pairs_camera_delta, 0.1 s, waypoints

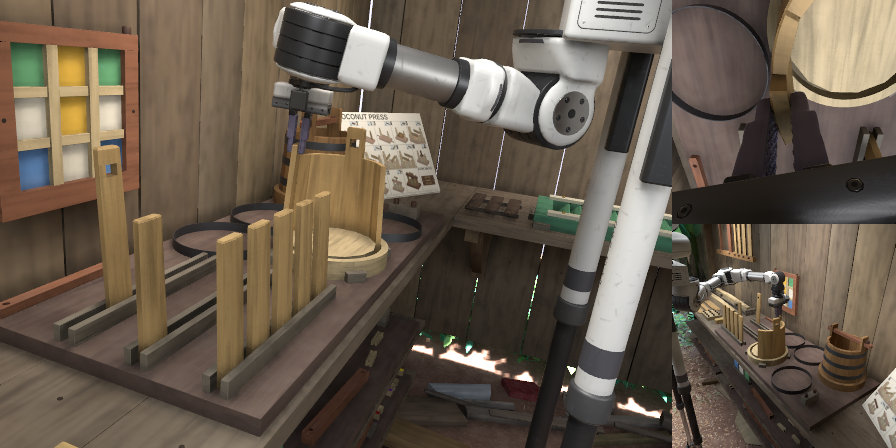R -80 -156 1110, -15 95 29, 98 19 -11, 12. Base. Camera 430, 10 -95 -29

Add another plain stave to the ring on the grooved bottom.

position x=-1 y=+9 z=+4 rotation rx=+0.1 ry=-0.9 rz=-0.2 grip=-12 | base forward=+1 left=+0 turn_left=+0.0
